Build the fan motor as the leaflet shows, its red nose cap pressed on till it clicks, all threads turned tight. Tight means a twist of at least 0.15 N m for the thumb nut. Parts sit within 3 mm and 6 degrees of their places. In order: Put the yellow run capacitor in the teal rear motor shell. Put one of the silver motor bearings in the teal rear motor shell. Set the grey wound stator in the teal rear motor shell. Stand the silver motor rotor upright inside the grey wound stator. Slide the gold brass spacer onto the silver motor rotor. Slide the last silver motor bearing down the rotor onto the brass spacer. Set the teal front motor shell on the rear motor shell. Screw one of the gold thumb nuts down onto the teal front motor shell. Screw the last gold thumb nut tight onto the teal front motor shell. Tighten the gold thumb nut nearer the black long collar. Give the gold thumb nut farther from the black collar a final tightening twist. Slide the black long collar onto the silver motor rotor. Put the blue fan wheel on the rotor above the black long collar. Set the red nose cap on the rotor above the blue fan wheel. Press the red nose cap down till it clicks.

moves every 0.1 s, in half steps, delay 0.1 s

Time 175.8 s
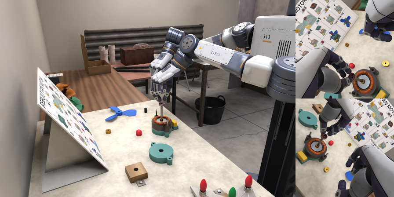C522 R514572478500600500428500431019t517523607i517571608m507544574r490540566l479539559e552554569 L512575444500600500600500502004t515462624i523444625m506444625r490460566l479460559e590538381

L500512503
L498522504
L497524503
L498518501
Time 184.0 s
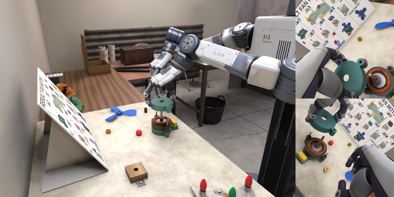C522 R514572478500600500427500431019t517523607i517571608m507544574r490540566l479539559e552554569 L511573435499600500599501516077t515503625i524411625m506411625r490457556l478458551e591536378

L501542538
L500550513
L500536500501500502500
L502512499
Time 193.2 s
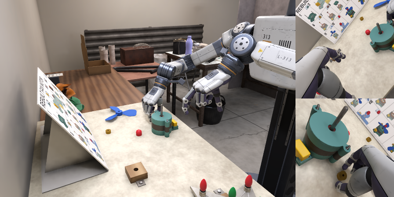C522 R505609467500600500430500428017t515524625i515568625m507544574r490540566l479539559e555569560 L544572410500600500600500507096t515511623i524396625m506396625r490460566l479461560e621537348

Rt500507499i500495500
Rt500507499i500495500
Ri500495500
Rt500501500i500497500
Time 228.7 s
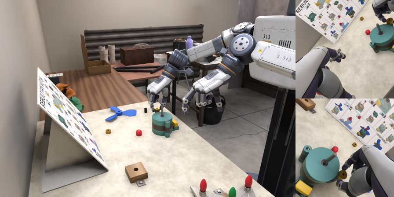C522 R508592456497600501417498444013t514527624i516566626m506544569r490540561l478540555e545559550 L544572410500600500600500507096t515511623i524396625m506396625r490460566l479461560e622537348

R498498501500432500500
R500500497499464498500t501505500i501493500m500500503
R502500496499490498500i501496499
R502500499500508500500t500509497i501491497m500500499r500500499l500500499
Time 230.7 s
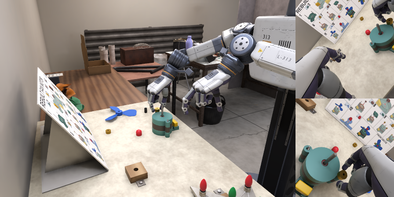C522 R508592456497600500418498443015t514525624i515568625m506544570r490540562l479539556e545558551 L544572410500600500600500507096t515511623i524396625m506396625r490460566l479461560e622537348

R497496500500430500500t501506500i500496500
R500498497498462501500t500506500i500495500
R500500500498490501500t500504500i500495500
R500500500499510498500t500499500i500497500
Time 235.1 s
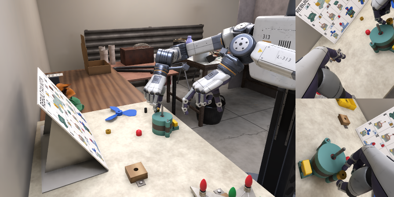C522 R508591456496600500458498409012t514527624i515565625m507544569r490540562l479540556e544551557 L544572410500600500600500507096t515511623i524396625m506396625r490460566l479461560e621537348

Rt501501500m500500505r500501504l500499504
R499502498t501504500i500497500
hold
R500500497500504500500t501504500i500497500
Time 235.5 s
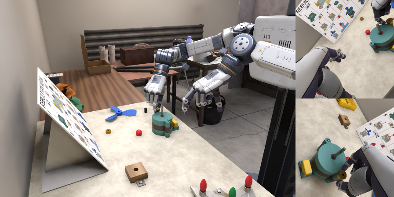C522 R508592456496600499458498409011t515528624i515566625m507543574r490540566l479539559e544551557 L544572410500600500600500507096t515511623i524396625m506396625r490460566l479461560e621537348

R502500499500508500500t500499500i500497500
R502500499499522498500i500496500
R500500500499540498500t501502500i500499500
R500502500499562498500t501508498i501495498m500500498r500500499l500501499
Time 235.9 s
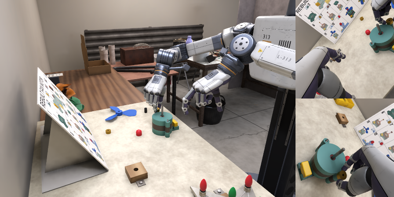C522 R508592456497600499450498413010t515528624i515563625m507544574r490541566l479539560e544552556 L544572410500600500600500507096t515511623i524396625m506396625r490460566l479461560e621537348

R500502500499586498500t501512497i501491497m500500497r500500497l501500497
R502500499497600500500m500500497l501500497
R500500497498604501500t502511497i501489497m500500497r500500497l501500497e486522428
R499500498498604501500t502512497i502488496m500500497r500500497l501500497
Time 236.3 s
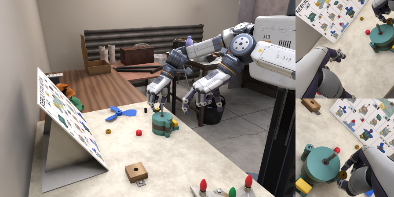C522 R508592456498600499407497463007t514531624i515563625m507544572r490540563l479539557e543557546 L544572410500600500600500507096t515511623i524396625m506396625r490460566l479461560e621537348

R500498500497604500500l500500498
R500498500500564500500t501506499i501495499m500500499r500500499l500500499
R502500499503502500500t500500499i499501500m500500502r500500502l500500502
R500500500503448500500t501498500i500503500r500500502
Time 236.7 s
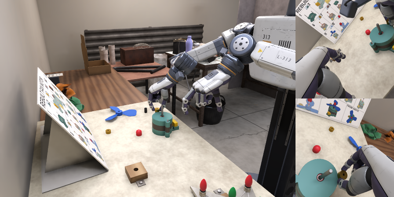C522 R508592456497600499402497518007t513531624i516563625m507544569r491540561l479539555e542561533 L544572410500600500600500507096t515511623i524396625m506396625r490460566l479461560e621537348

R501500502503416500500t501498500e503472577
R501500502503402500500i500501500
R500500500503400500500
R500500500503400500500
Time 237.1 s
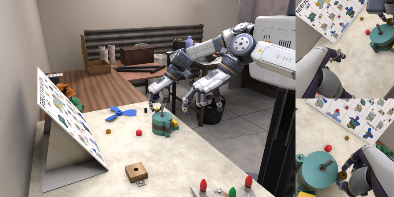C522 R508592456497600500406497466011t514529624i516565625m507544571r491540563l479539557e542556547 L544572410500600500600500507096t515511623i524396625m506396625r490460566l479461560e621537348

R498498501502400499500t501499500i500501500m500500501r500500502l500500501
R498498501500418500500t501505500i500496500m499499503r499500503l500500503
R500498500498448501500t501504500
R502500499500478500500t501499500
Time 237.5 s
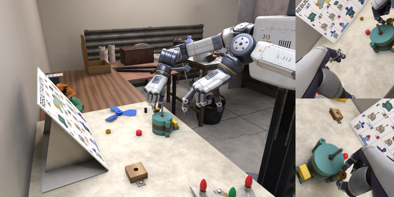C522 R508592456497600500448498414011t514529624i515565625m507544572r490540565l479539558e544552556 L544572410500600500600500507096t515511623i524396625m506396625r490460566l479461560e621537348

R499500498499500498500t500502499
R499500498499520498500t500508498i501493498m500501499r500500499l500500499
R500500500499538498500t501515496i502489496m500500497r500500497l501500497
R500500500499560498500t502516496i502488496
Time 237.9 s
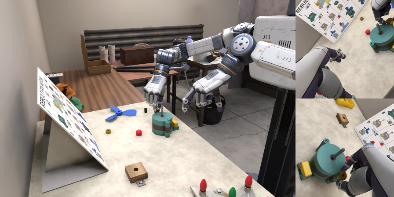C522 R508592456497600500451498413009t515529624i516562625m506543574r490540566l479539560e544551556 L544572410500600500600500507096t515511623i524396625m506396625r490460566l479461560e621537348

R502500499497584500500m500500497r500500497l501500497
R502500499498598501500t503514496m500500497r500500497l501500497e490520448
R500500500497604500500i501488496m500500497
R499500498497604500500m500500497r500500497l500500498
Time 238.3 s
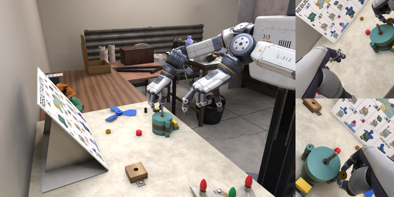C522 R508592456497600500412498452006t514531624i516562625m506544570r490540562l479539556e543555550 L544572410500600500600500507096t515511623i524396625m506396625r490460566l479461560e621537348

R499500498498606501500
R502500499500572500500t501507498i501494498m500500499r500500499e492512430
R502500499503508500500t500501500i501500500m500500502r500500501l501500501
R500500500503452500500t501497500i501502500m500500502
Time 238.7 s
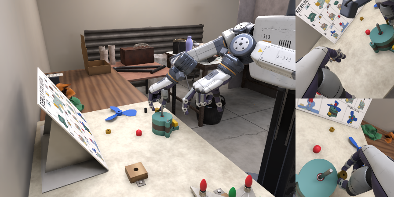C522 R508592456497600499402497518007t513532624i515563625m506544567r490540559l479539554e541560534 L544572410500600500600500507096t515511623i524396625m506396625r490460566l479461560e621537348

R500500503503418500500t501497500i500502500r500500501
R500500503503404500500
R501500502503398500500e511470577
R500500500503398500500t501499500i500501500m500500501r500500502l500500502
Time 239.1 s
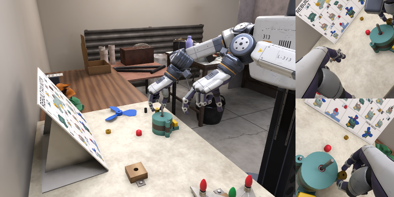C522 R508592456497600500405497468011t514528624i516565625m506544569r490540561l479539555e542557546 L544572410500600500600500507096t515511623i524396625m506396625r490460566l479461560e622537348

R498500501503402500500m500500502
R498498501500418500500t501504500i499497500m500500505r500500505l500500504
R500498500499446498500
R499500498500476500500i500496500
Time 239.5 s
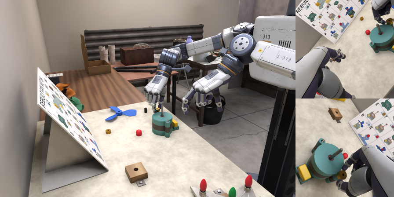C522 R508592456497600500447499415011t515528624i515566625m506543571r490540564l479539557e544551556 L544572410500600500600500507096t515511623i524396625m506396625r490460566l479461560e622537348

R499500498498498501500t501500500i500499500
R500500500498516501500t500505499i501495499m500500499r500501499
R500500500499536498500t501511497i502490497m500500497r500500497l500500498
R500502500499558498500t501514496i502487496
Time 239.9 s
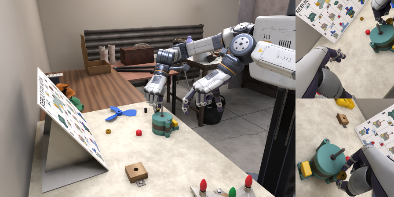C522 R508592456496600499452498412009t515529624i515563625m506543574r490540566l479539559e544551557 L544572410500600500600500507096t515511623i524396625m506396625r490460566l479461560e621537348

R502502499499582498500t501511497i501490497m500500497r500500497l501500497e494514471
R502500499497598500500m500500497r500500497
R499500498497606500500t503511497i501489496m500500497r500500497l501501498
R500500500497606500500t504512497i502487496m500500497r500500497l500500498
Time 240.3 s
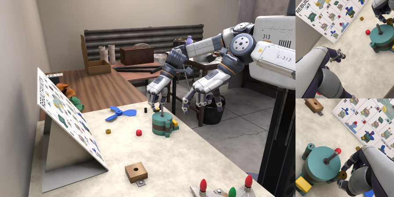C522 R508592456497600500413498450007t514531624i516562625m506544570r490540562l479539556e543554551 L544572410500600500600500507096t515511623i524396625m506396625r490460566l479461560e621537348

R500500500497604500500t504513496m500500497r500500497l500500498e489522404
R502500499500576500500t502508498i501493498m500500499r500500499l500500499
R502500499503514500500t500501500i500499500m500500502r500500501l500500501
R502500499503458500500t500498500i500502500m500500502
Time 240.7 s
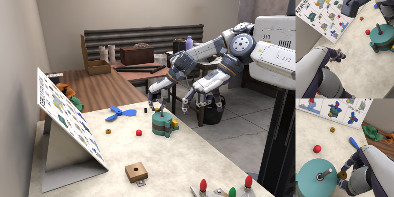C522 R508592456497600499402497517007t514531624i516562625m507544567r491540559l479540554e541559534 L544572410500600500600500507096t515511623i524396625m506396625r490460566l479461560e621537348

R501500502503420500500t501497500i500502500
R501500502503404500500r500500501e509474584
R501500502503400500500
R500500500503400500500t500499500
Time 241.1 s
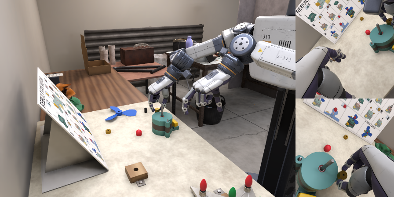C522 R508592456497600500405497470011t514528624i516565625m507544568r491540561l479539555e542556546 L544572410500600500600500507096t515511623i524396625m506396625r490460566l479461560e622537348

R498500501503400500500
R497498500500414500500t501504500i500495500m500500506r499501505l500500505
R499498498499444498500
R503498497499472498500i501495500
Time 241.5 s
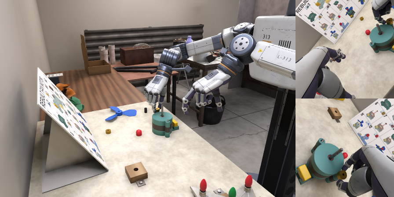C522 R508592456496600501446499416011t514528624i515565625m507543570r490540562l479539556e544551556 L544572410500600500600500507096t515511623i524396625m506396625r490460566l479461560e621537348

R505500496500494500500i501496499r500500501
R505500496499514498500t501508498i502491497m500500498r500500498l501500498
R502500499499536498500t502514496i502487495m500500497r500500497
R502500499499556498500m500500497r500500497l501500497e497504490
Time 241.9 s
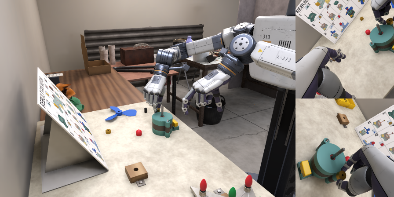C522 R508592456497600500453498412009t514529624i516562626m507544574r490540566l479539559e544551556 L544572410500600500600500507096t515511623i524396625m506396625r490460566l479461560e621537348

R502500499497580500500t503515496i502487496m500500497r500500497l501500497
R502500499497598500500m500500497r500500497
R502500499497606500500m500500497r500500497l500500498
R500500497497606500500t505514496m500500497r500500497l500500498
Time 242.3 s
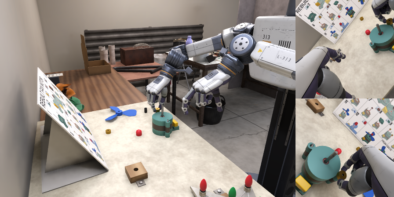C522 R508592456498600500414498449007t513531624i516562625m507544570r490540561l479539556e543553551 L544572410500600500600500507096t515511623i524396625m506396625r490460566l479461560e621537348

R499500498497606500500e489524404
R502498499498582501500t503508498i501491498
R500498497501524502500t500502500i500499500m500500501r500500501l500500501
R499500498501464502500t500498500i500502500
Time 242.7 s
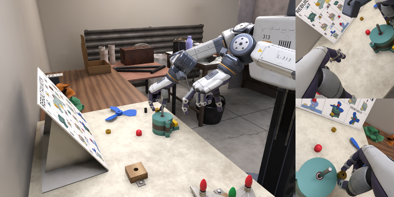C522 R508592456498600499401498515007t513531624i516562626m507544567r490540559l479540554e541559535 L544572410500600500600500507096t515511623i524396625m506396625r490460566l479461560e621537348

R498500501501422502500t500496500i500503500e505478573
R500500503503400500500m500500501
R501500502503394500500i500502500
R500500500503394500500t501499500i500502499m500500502r500500502l500500502
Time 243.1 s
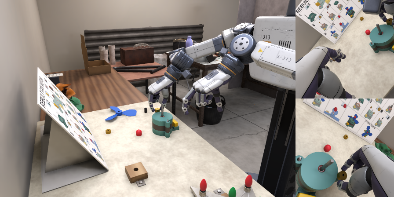C522 R508592456497600500405498469012t512527624i516565626m507544568r490540560l478540555e542555546 L544572410500600500600500507096t515511623i524396625m506396625r490460566l479461560e621537348

R498498501501402502500t502500500e506464547
R497498500500410500500i499501500m500500502r500500502
R499498498497444500500m499500502r500500502l501500502
R499498498498478501500m499500502r500500502e500490506
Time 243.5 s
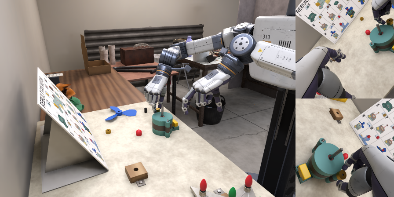C522 R508592456497600500450499413014t514527624i516567625m507544570r490540562l478540557e543549556 L544572410500600500600500507096t515511623i524396625m506396625r490460566l479461560e621537348

R500500500m500500502r500500502l500500502
Rt501500500m500500502r500500502
Rm500500502l500500501
hold
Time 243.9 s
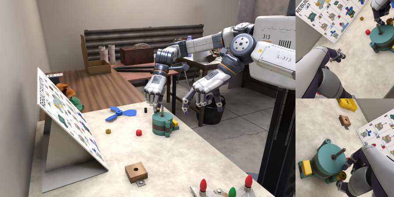C522 R508592456496600499459498409014t515527624i515568626m506544573r490540565l478539559e543547557 L544572410500600500600500507096t515511623i524396625m506396625r490460566l479461560e622537348

Rt500504500i500494500r500500501
R501500502500502500500
R501500502502504499500t500501501i500494500
R501500502500508500500t500498500i500496500
R500500500500518500500t501504499i501493498r500500499
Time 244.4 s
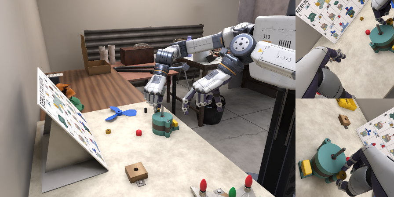C522 R508591456497600500457498410010t515528624i515563626m506544574r490540566l478539559e543548557 L544572410500600500600500507096t515511623i524396625m506396625r490460566l479461560e621537348

R500500500499536498500t501511497i502488496m500500497r500500497l501500498
R501502502499558498500t502515496i503485494
R501500502497582500500m500500497r500500497l501500497
R501500502497598500500m500500497r500500497
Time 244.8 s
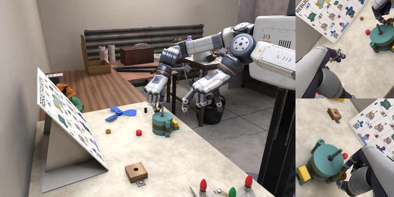C522 R508592456498600500436498424007t514530624i516561625m506544572r490540564l479539558e543549556 L544572410500600500600500507096t515511623i524396625m506396625r490460566l479461560e621537348

R500500500497604500500t503512497m500500497r500500497l500500498e485524431
R500500500498606501500m500500497r500500497l500500498
R500500500500606500500m500500497r500500497l500500498
R502500499500574500500t502507498i501492498m500500499r500500499l500500499
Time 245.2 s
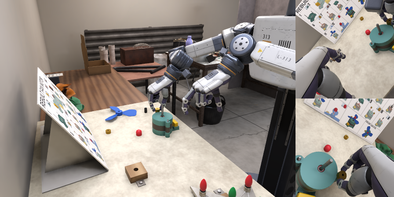C522 R508592456497600499401497488007t514530624i516561625m506544568r490540560l479540555e541554543 L544572410500600500600500507096t515511623i524396625m506396625r490460566l479461560e621537348

R502498499501514502500t500501500i500499500m500500501r500500501l500500501e497498487
R503498500503458500500t500498500i500502500m500500502
R501500502503420500500t501497500i500503500
R501500502503404500500r500500501
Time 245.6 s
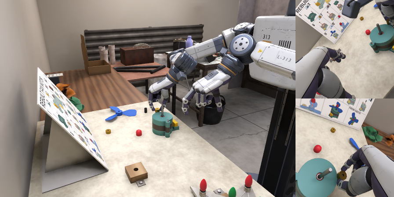C522 R508592456497600500400497505010t514529624i516564626m506544568r491539560l479540555e540555538 L544572410500600500600500507096t515511623i524396625m506396625r490460566l479461560e621537348

R501500502503398500500e513470579
R500500500503398500500i500501500m500500501r500500501l500500501
R498500501503402500500r500500501
R497498500500414500500t501504501i499495500m500500505r499501505l500499504e503468531
